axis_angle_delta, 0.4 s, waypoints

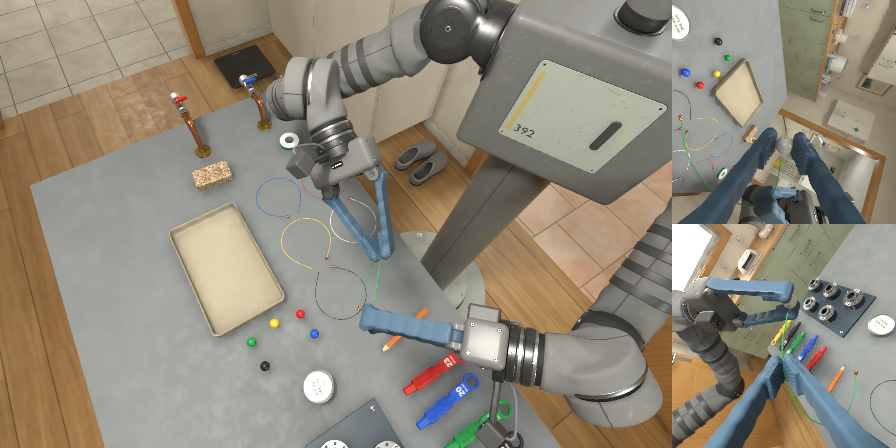R 443 -160 323, 44 75 -50, 45 -67 -60, 0. L 537 -119 321, 19 -90 -39, 25 -34 91, 19. Camera 664 -120 815, -40 -22 -89, -52 86 3

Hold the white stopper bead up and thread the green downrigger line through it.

right position: 0.0 0.0 0.0; rotation: -0.04 -0.66 -0.75 0.1
left gripper: 1.6
